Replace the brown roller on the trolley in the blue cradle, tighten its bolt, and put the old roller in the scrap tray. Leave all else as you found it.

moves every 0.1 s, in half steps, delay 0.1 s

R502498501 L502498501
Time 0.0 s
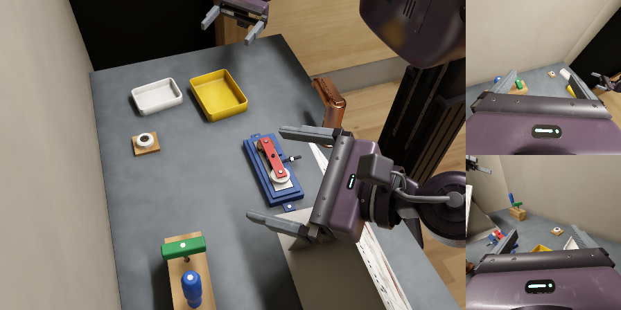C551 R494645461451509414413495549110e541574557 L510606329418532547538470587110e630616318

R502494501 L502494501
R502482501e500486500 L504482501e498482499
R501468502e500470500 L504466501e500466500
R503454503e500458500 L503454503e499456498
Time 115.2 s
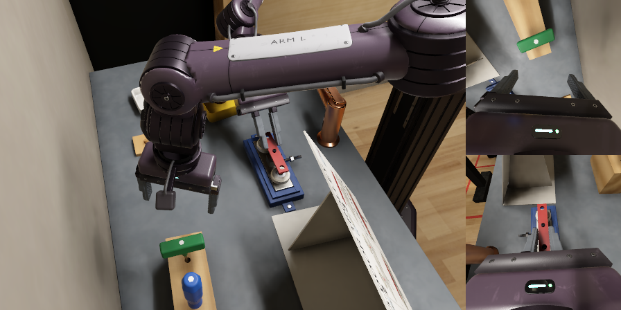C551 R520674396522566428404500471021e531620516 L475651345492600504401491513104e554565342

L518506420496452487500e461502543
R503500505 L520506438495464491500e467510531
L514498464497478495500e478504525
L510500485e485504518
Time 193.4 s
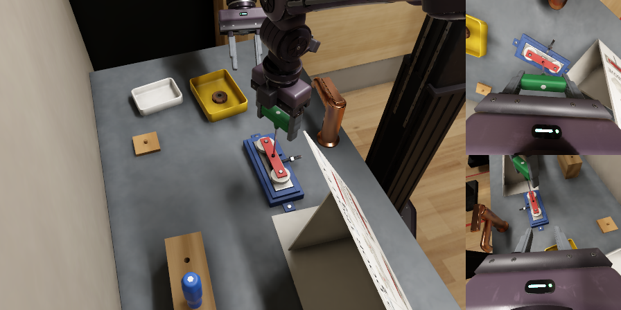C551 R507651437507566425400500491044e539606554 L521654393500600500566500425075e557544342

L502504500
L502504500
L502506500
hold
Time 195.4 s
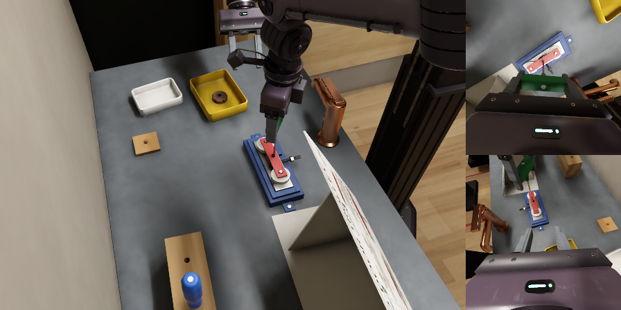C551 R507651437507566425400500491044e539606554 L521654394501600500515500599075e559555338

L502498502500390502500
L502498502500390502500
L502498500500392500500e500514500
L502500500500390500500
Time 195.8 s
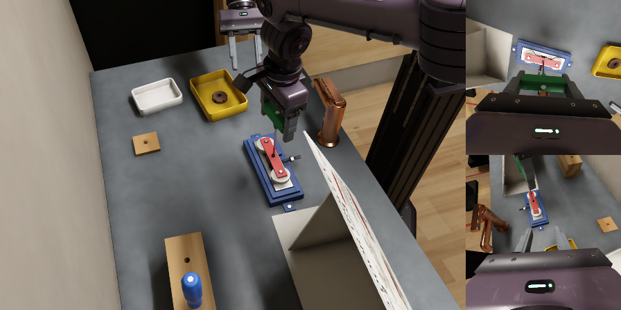C551 R507651437507566425400500491044e539606554 L521654394500600500437500578075e560558337

L500498500500390500500e498500502
L500498500500390500500e495492503
L502498500500390500500
L502498500500390500500e500506498
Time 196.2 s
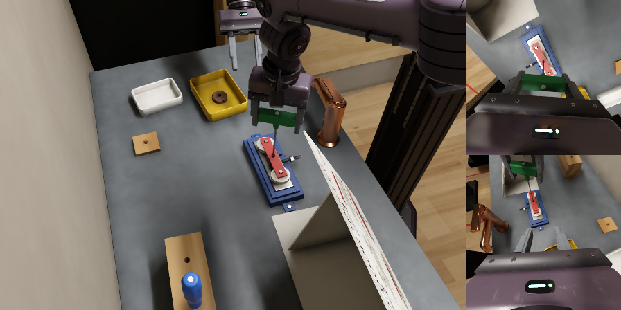C551 R507651437507566425400500491044e539607554 L521654394500600500401500516075e560558338

L502498500500390500500e495492503
L502500500500390500500e495494503
L502500498500390500500
L502498498500390500500e502508498
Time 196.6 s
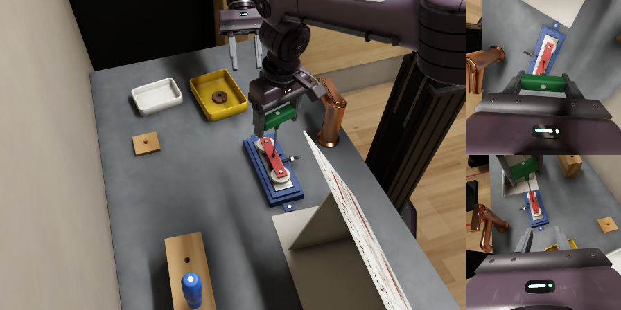C551 R507651437507566425400500491044e539606554 L521654394500600500429500430075e560559337

L502498498500396500500e495492505
L502502500500420500500
L502504500500458500500
L502504500500522500500e495496503
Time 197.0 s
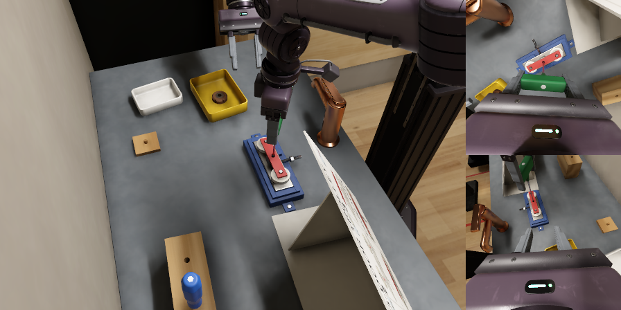C551 R507651437507566425400500491044e539606554 L521655394501600500479500402075e560559337

L504502503500580500500
L504498503500606500500e491482509
L504498503500610500500
L504496503500610500500
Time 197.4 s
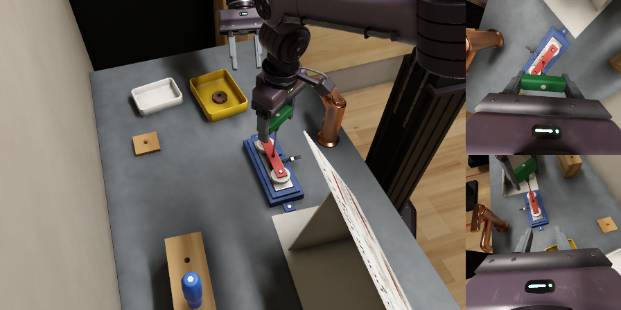C551 R507651437507566425400500491044e539606554 L521655394500600500421500439075e559556338

L504496503500610500500
L504496503502608498500
L504496503502608498500
L504498503500610500500
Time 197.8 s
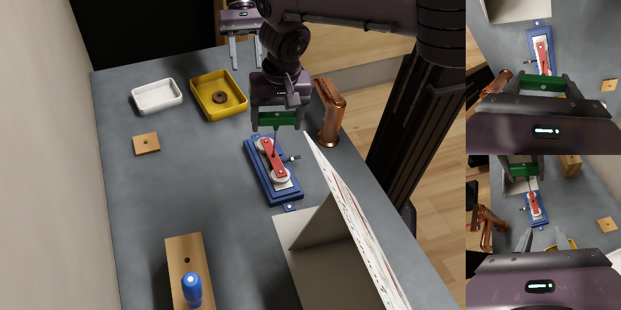C551 R507651437507566425400500491044e539606554 L521655394500600500400500507075e558554339

L504498503500610500500e495482505
L504498503500610500500
L504498503500610498500
L504498501500610498500e495478507
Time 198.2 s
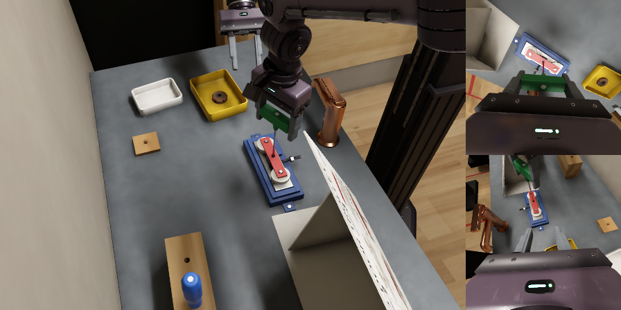C551 R507651437507566425400500491044e539606554 L521655394500600499438500579075e557551340

L504498501502610498500
L506498501500610500500
L506498501500610500500
L504498501500610498500e498500502
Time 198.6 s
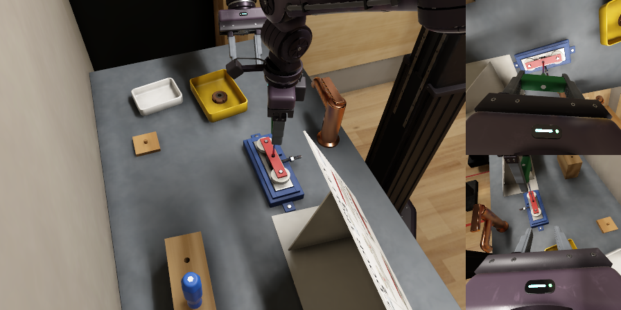C551 R507651437507566425400500491044e539606554 L521655394499600499527501596075e557546342

L504498501501610496500
L504498501500610498500e500506498
L504498501500608498500
L504498499500608498500
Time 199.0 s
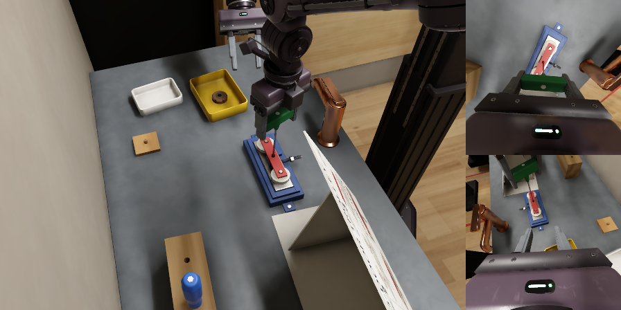C551 R507651437507566425400500491044e539606554 L521655394499600499589501545075e557546342

L504500499500610498500e497496504
L502500500500610498500e498510500
L502502500500610498500
L502502500500610498500
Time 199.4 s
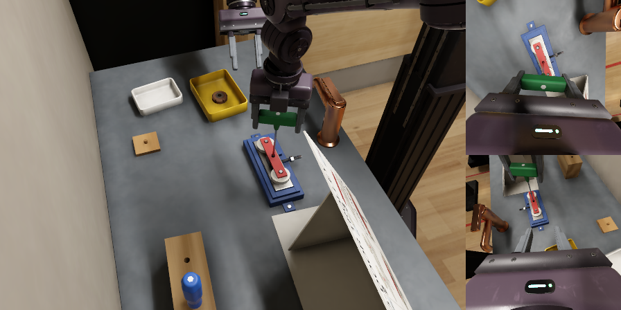C551 R507651437507566425400500491044e539606554 L521655394500600500597500475075e557546342

L502500500500602498500
L504498501500564500500
L504498501
L504498501500506498500
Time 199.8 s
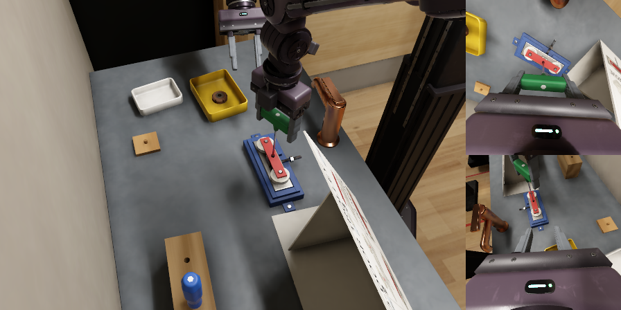C551 R507651437507566425400500491044e539606554 L521655393499600500566500425075e556544343

hold
hold
L504498501500490498500
L504496501500478498500
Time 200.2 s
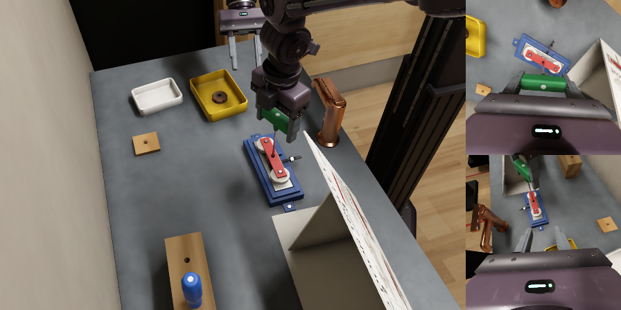C551 R507651437507566425400500491044e539606554 L521655393500600500567500426075e556544343

L504496501500466500500
L504496501500452500500
L504496501500426500500
L504496501500404500500
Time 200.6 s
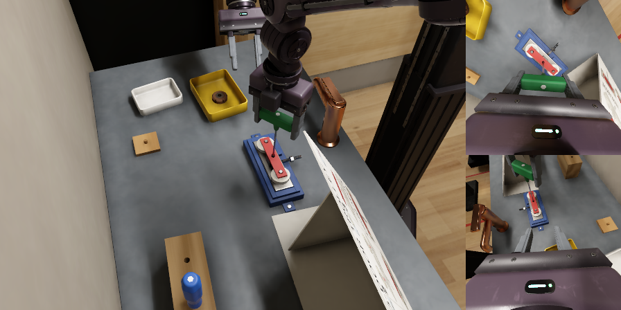C551 R507651437507566425400500491044e539606554 L521655394500600499590500457075e557546342

L504498501502392500500
L504500501502390500500
L504500501502390500500
L504500501502390498500e500516498
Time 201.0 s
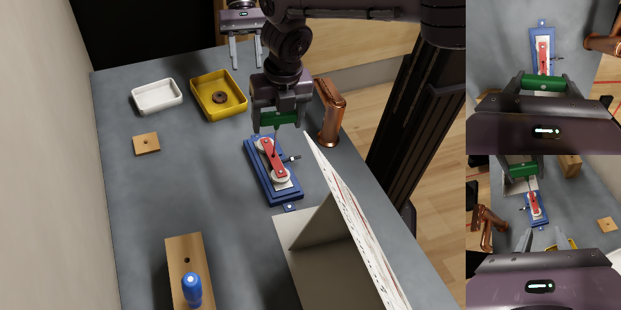C551 R507651437507566425400500491044e539606554 L521655394499600500593501537075e558551339

L504500503500390498500
L504500503500390498500
L504500503500390500500
L504500503502390500500e503516496
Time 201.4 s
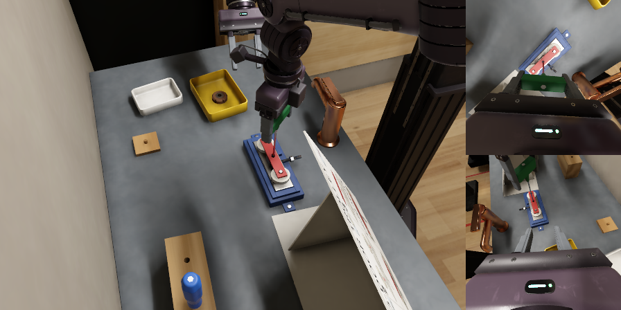C551 R507651437507566425400500491044e539606554 L521655394500600499535501594075e559555338

L504500503502390500500
L502500502502390498500
L502500502502390498500
Re497502495 L502500502502390500500e500512500
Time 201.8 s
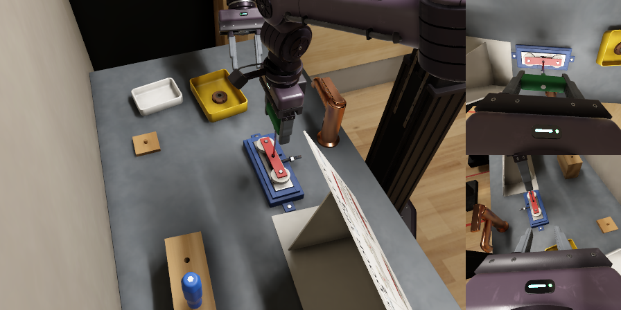C551 R507651437507566425400500491044e539606554 L521655394500600500464500593075e559557338

L502500502500390500500
L500500500500390500500
Re498500500 L500500500500390500500e498498502
Re496500497 L500500500500390502500e495492503
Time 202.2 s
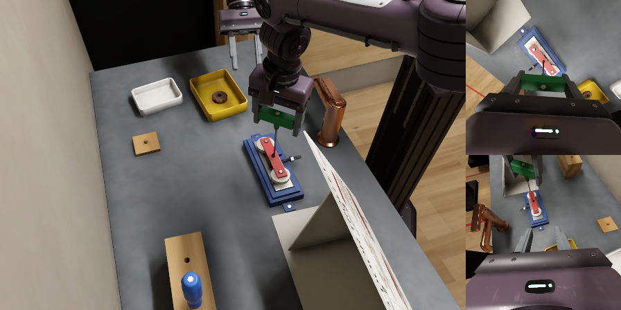C551 R507651437507566425400500491044e539606554 L521655394501600500407501536075e560560337

L500500500500390502500
Re496500497 L500500498500390500500e500506500
L500500498500390500500e498494502
L502500498500390500500e498494502
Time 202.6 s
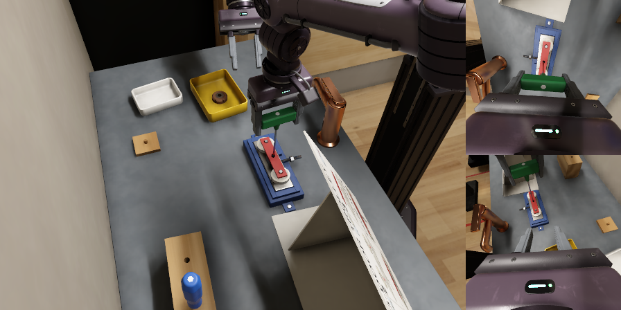C551 R507651437507566425400500491044e539606554 L521655394501600500411501455075e560560337

L502500500500390502500
Re499502496 L502502500500396500500e500504500
L502506500500422500500e495494503
L504508501500458500500
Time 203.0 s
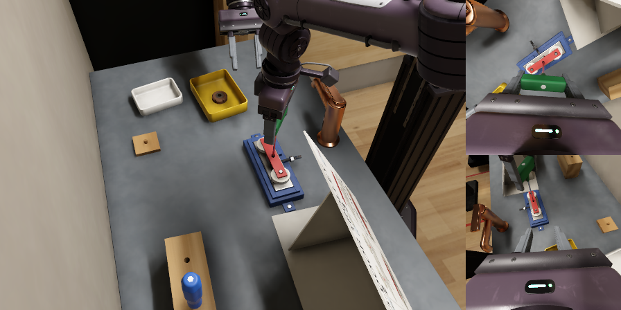C551 R507651437507566425400500491044e539606554 L521655394500600500474500404075e559559338

L504506501500516500500
L502506500500570500500e493490505
L502506500500594498500
L502506502500594500500
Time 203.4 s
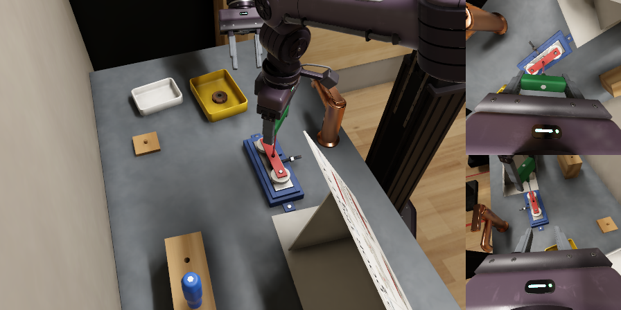C551 R507651437507566425400500491044e539606554 L521655394500600500449500414075e559558338

L504506503502560500500
hold
hold
hold
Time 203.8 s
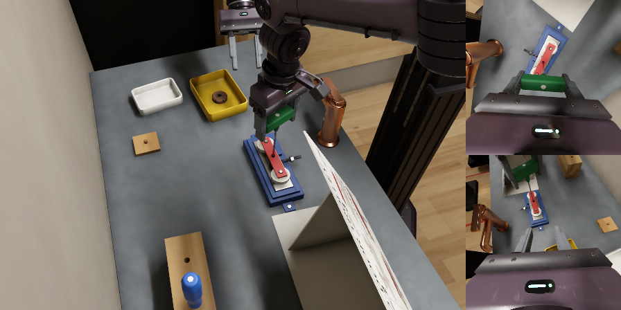C551 R507651437507566425400500491044e539606554 L521655394500600500423500436075e559556338

L504506503500546500500e495494503
L504506503500590500500
L504506503500604498500e491484509
L504506503502606498500
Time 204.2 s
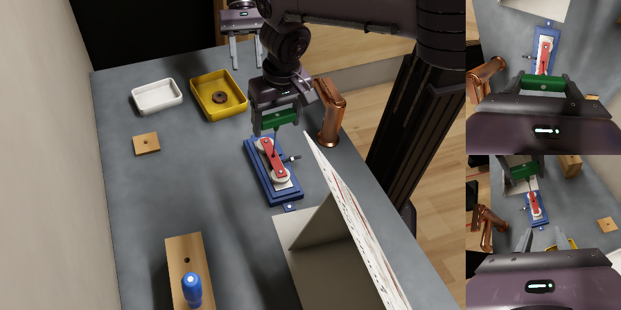C551 R507651437507566425400500491044e539606554 L521655394500600499402500480075e558554339

L504506503502612498500
L506506503502612500500e495484507
L506506503502608500500
L506506503500608498500
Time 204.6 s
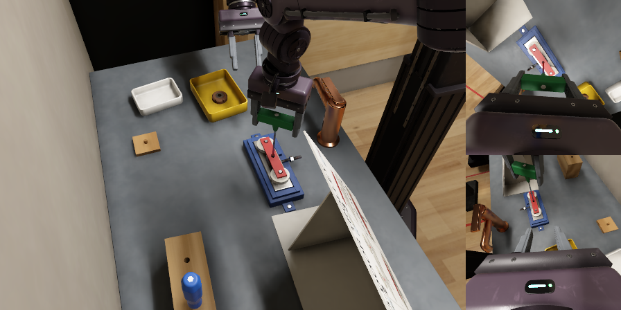C551 R507651437507566425400500491044e539606554 L521655394500600500413500549075e557551340

L506506503500608498500
L506506501502608498500e500504500
L506506501502612498500
L506506501502610498500e498506500
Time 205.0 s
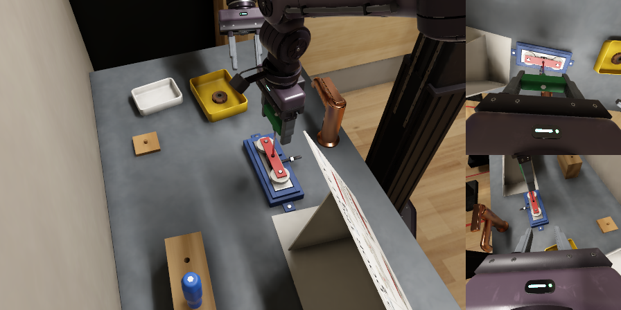C551 R507651437507566425400500491044e539606554 L521655394500600499472500596075e557549341

L506506501500606498500e498510498
L506506501500606498500
L506506501500608498500e498502500
L506506501500604498500
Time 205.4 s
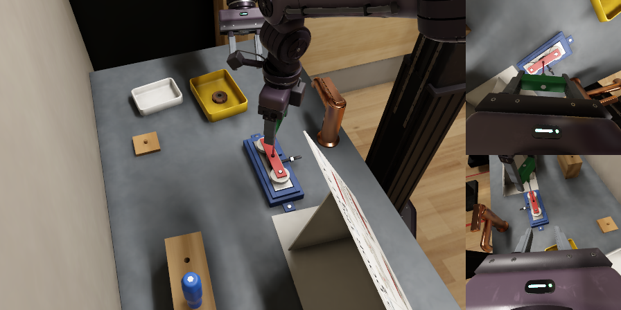C551 R507651437507566425400500491044e539606554 L521655394500600499555501584075e557549341

L506506501502570498500e498506502
hold
hold
hold
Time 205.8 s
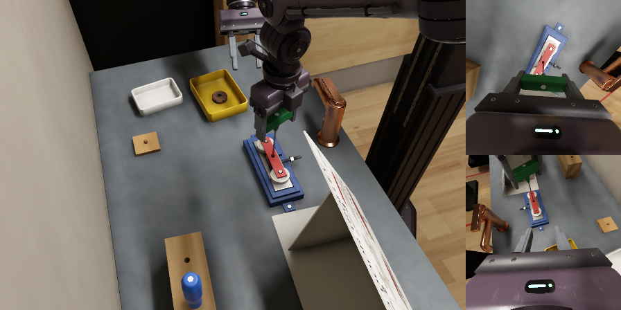C551 R507651437507566425400500491044e539606554 L521655394500600500577500564075e557549341

L506500501500518500500
L506496501500538500500
L504496501500564498500
L504496501500586498500
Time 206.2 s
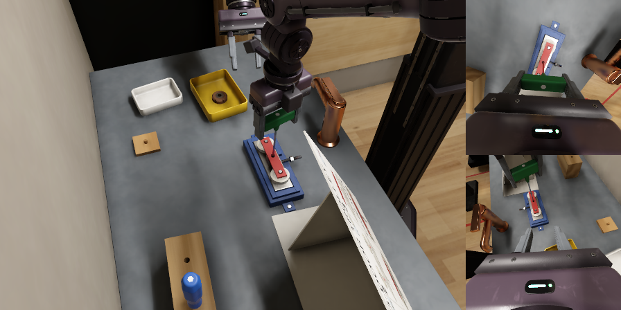C551 R507651437507566425400500491044e539606554 L521655394499600500588501547075e557548341

L504496501500596498500
L504496501500598498500e495496505
L504498501500598498500
L504498501500594500500
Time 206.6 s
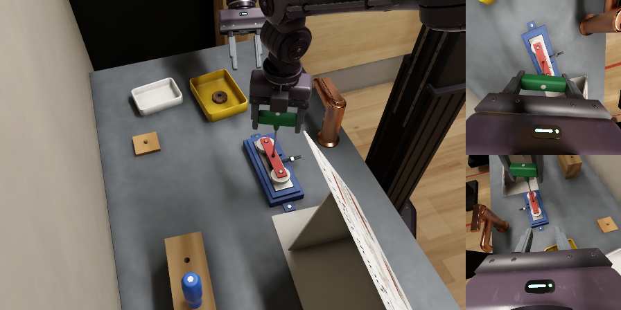C551 R507651437507566425400500491044e539606554 L521655393500600500597500477075e557546342

L502496500500572500500
L502494500500548498500
L502492500500538498500
L502492500500534500500
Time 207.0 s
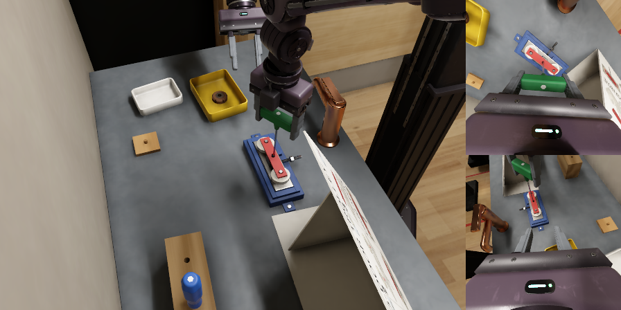C551 R507651437507566425400500491044e539606554 L521654393501600500572500431075e556543343

L502496500500520500500
L502498500
hold
L502498500500500502500
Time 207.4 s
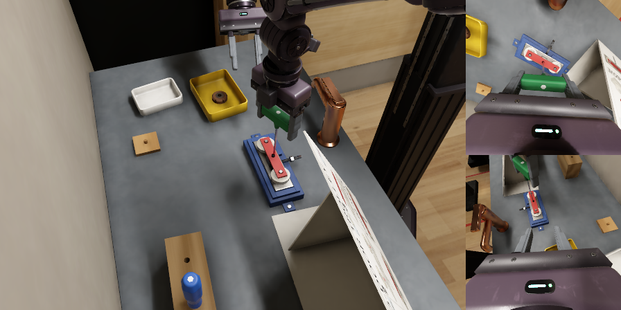C551 R507651437507566425400500491044e539606554 L521654394501600500566500425075e556543343

hold
hold
hold
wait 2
L502502500
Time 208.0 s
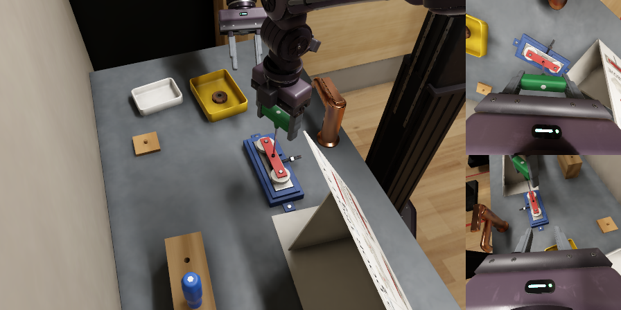C551 R507651437507566425400500491044e539606554 L521654394500600500566500425075e557543343

L502504500
L502504500
L502504500
L502504500
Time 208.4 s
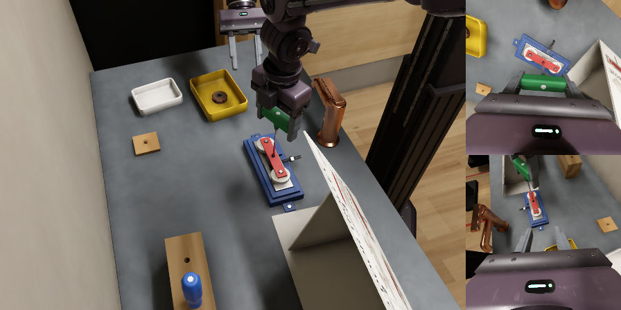C551 R507651437507566425400500491044e539606554 L521655394500600500566500425075e556543343

L502506500
hold
hold
L502500498500492500500
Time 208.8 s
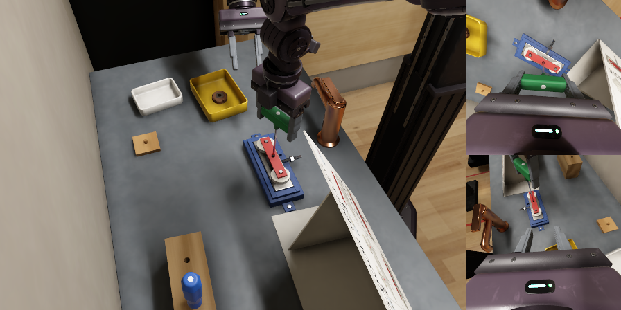C551 R507651437507566425400500491044e539606554 L521655394500600500566500425075e556543343

L502496498500480500500
L504496501500466500500
L504496501500454500500
L504496501500428500500
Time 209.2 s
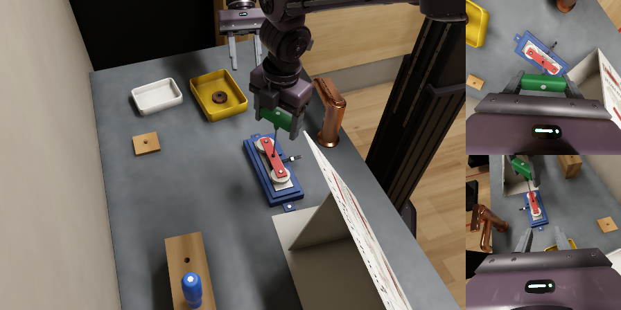C551 R507651437507566425400500491044e539606554 L521654393500600500582500443075e557545342

L504498501500404500500
L502498500500392502500
L502498500500390502500e503516494
L502498502500390500500
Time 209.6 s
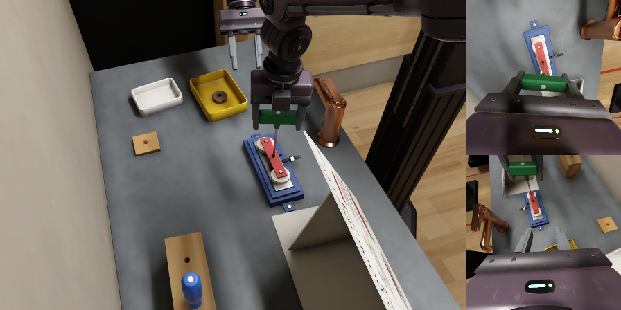C551 R507651437507566425400500491044e539606554 L521654393500600500599500516075e558549340

L504500503500390500500
L504500501500390500500
L504498501500390500500e500514498
L502498500500390502500
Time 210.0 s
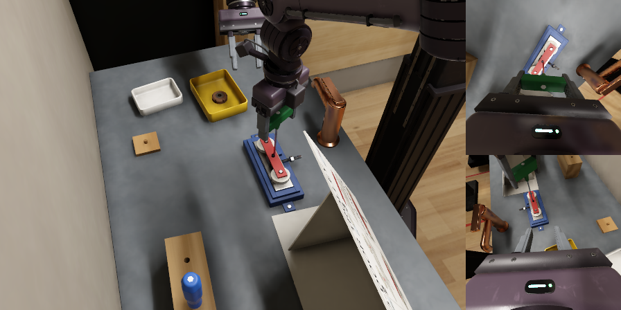C551 R507651437507566425400500491044e539606554 L522654394501600500554500584075e558553339

L502498502500392502500
L502498502500390500500
L502498500500390500500e500514498
L500500500500390500500
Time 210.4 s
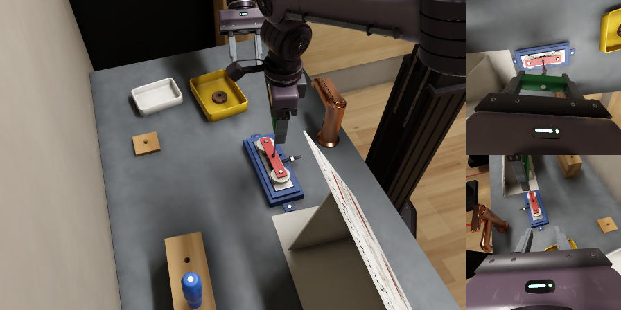C551 R507651437507566425400500491044e539606554 L521654394500600500474500597075e559556338

L500498500500390500500
L502498502500390500500e500512498
L502498500500390500500e500504500
L502500500500390500500e495490503
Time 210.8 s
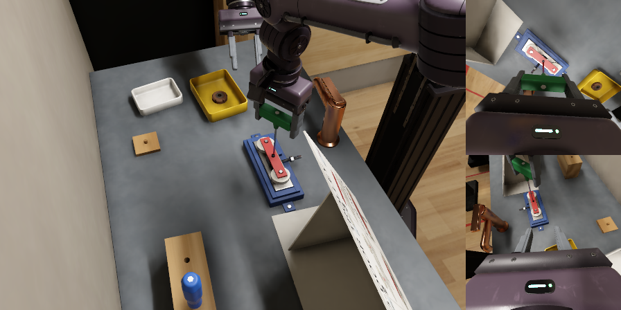C551 R507651437507566425400500491044e539606554 L521654394500600500416500555075e560559337

L502500500500390500500
L500498500500390502500
Re499504496 L502498500500390500500e498502502
L502498498500390500500e495490505
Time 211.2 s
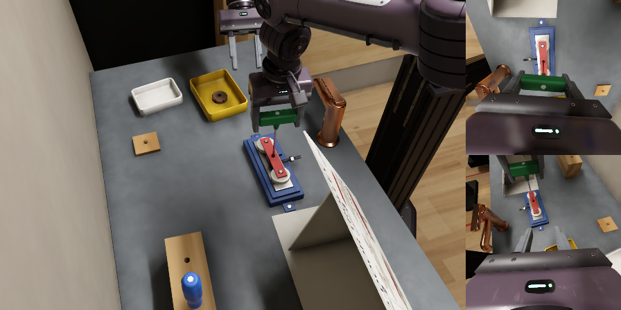C551 R507651437507566425400500491044e539605554 L521654394500600500403500475075e560559337

L502498500500390500500
L502498500500390500500e500512500
L502498498500396500500e498492502
L504504499500420500500
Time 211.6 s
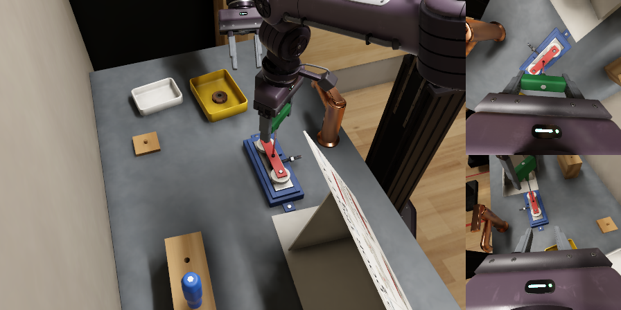C551 R507651437507566425400500491044e539606554 L521654394500600500462500408075e560558337

L502504500500458500500e495498503
L502502500500522500500
L502502502500580500500
L502500502500606500500e493484505
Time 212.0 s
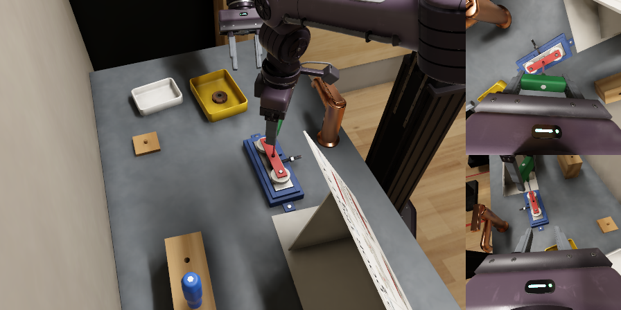C551 R507651437507566425400500491044e539607554 L521655394500600500461500408075e559558338

L502498502500610500500
L504496503500610500500
L504496503500610500500
L504496503500608500500
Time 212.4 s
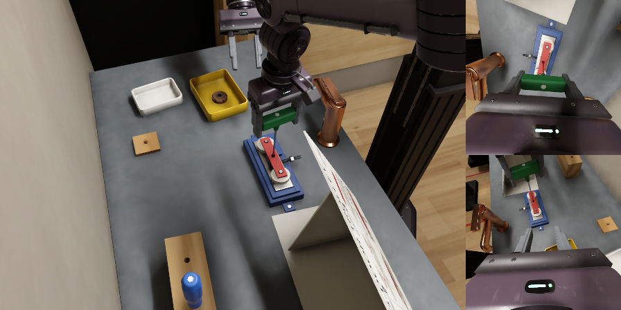C551 R507651437507566425400500491044e539606554 L521655394500600499403500477075e558554339

L504496503502608500500
L504498503502610500500e497484504
L504498503500610500500
L504498503500610498500
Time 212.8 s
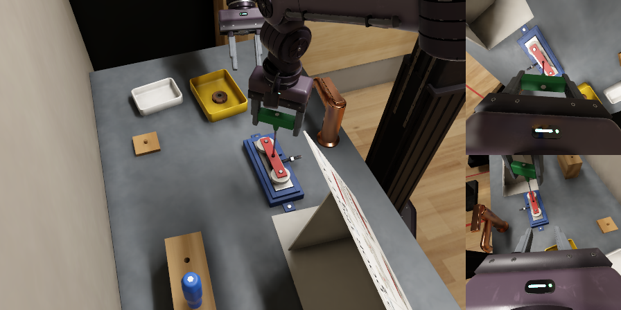C551 R507651437507566425400500491044e539606554 L521655394500600500412500547075e558552339

L504498503500610498500e492478511
L504498503500610498500
L506498503500610500500
L506498501502610500500
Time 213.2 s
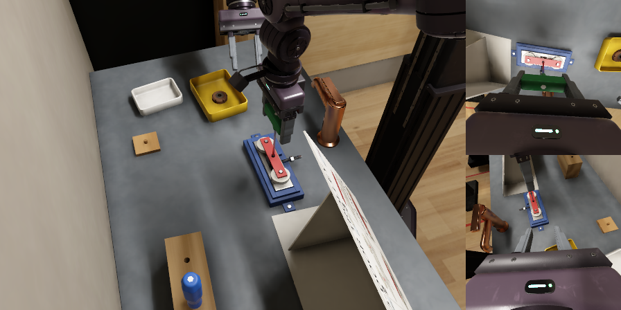C551 R507651437507566425400500491044e539606554 L521655394500600499486501599075e556547342

L504498501502610498500
L504498501500608498500e498498502
L504498501500610498500
L504498501500610498500e501510496
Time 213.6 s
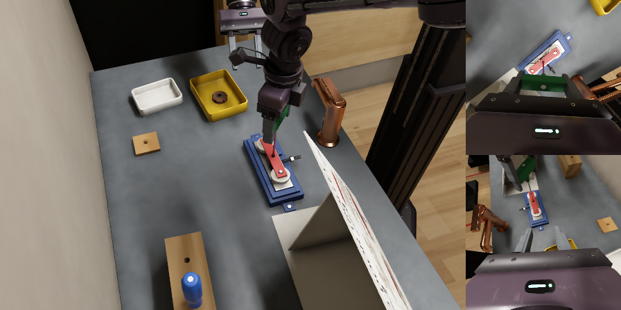C551 R507651437507566425400500491044e539606554 L521655394499600500563501577075e556545342

L504498501500610498500
L504500499500608498500
L504500499500610498500e497498504
L502500500500610498500e501512496
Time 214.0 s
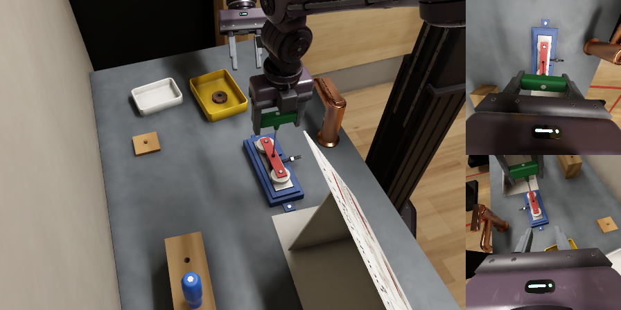C551 R507651437507566425400500491044e539606554 L521655394499600500600501505075e557545342

L502502500500610498500
L502502500500610498500
L502500500500602500500
L504498501500564500500
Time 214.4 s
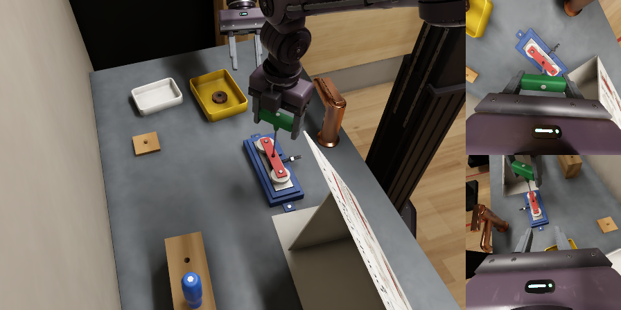C551 R507651437507566425400500491044e539606554 L521655393500600500578500438075e556545342

hold
hold
hold
L502498500500496498500
L502496500500494498500
